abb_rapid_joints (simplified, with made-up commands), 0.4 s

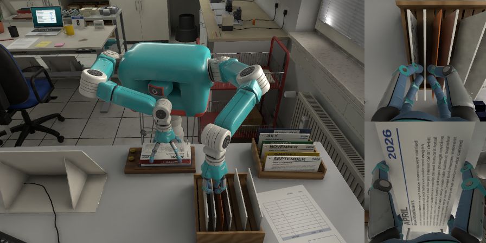R joints 106 15 -91 90 -81 70 129, 377 72 804, 2 2 -100, -82 57 -1, 126, tips 0 -82 117, 81 0 118, 0 82 118, -82 0 117. L joints 105 50 -107 62 -62 76 172, 604 292 875, 0 0 -100, -83 56 0, 17, tips 0 15 123, 15 0 123, 0 -15 123, -15 0 123. Torso joints 321. Base. Camera 1230 325 1583, -80 -17 -57, -19 98 -2
T_ROB_R: MoveAbsJ [106.5,14.6,-91.4,90.1,-80.8,70.0,129.1], v10, fine, tool0;
T_ROB_R: g_MoveTo 126.1;
T_ROB_R: Set_thumb [0.0,-82.3,117.2];
T_ROB_R: Set_index [81.4,0.0,117.6];
T_ROB_R: Set_middle [0.0,81.6,117.7];
T_ROB_R: Set_ring [-81.9,0.0,117.5];
T_ROB_L: MoveAbsJ [105.3,50.1,-106.9,62.4,-61.7,76.3,172.3], v10, fine, tool0;
T_ROB_L: g_MoveTo 17.2;
T_ROB_L: Set_thumb [0.0,15.4,123.1];
T_ROB_L: Set_index [15.3,0.0,122.8];
T_ROB_L: Set_middle [0.0,-15.2,122.6];
T_ROB_L: Set_ring [-15.2,0.0,122.9];
Set_torso [321.3];
Set_base [0.0,0.0,0.0];

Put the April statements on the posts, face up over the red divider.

T_ROB_R: MoveAbsJ [105.9,14.0,-91.9,89.7,-81.4,69.5,129.3], v20, fine, tool0;
T_ROB_R: Set_thumb [0.0,-73.2,121.3];
T_ROB_R: Set_index [67.0,-2.0,123.5];
T_ROB_R: Set_middle [0.0,68.6,123.7];
T_ROB_R: Set_ring [-64.9,-2.0,124.5];
T_ROB_L: MoveAbsJ [104.4,49.8,-107.1,62.7,-62.1,75.1,172.5], v30, fine, tool0;
T_ROB_L: Set_index [15.4,0.0,122.7];
T_ROB_L: Set_middle [0.0,-15.3,122.6];
T_ROB_L: Set_ring [-15.3,0.0,122.9];
